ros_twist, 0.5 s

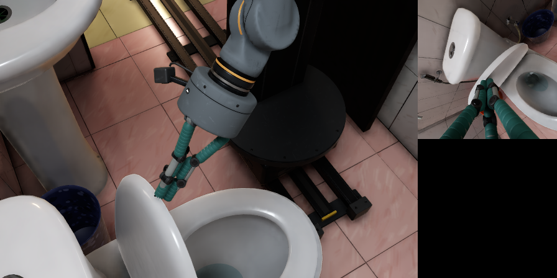R 366 -544 810, 19 -67 -72, -93 12 -36, 2. Camera 664 -618 1430, -48 25 -84, 48 88 -2

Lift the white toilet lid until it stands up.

twist: {linear: {x: 0.002, y: -0.159, z: 0.012}, angular: {x: 0.01, y: 0.01, z: 0.01}}
gripper: {position: 0.000}
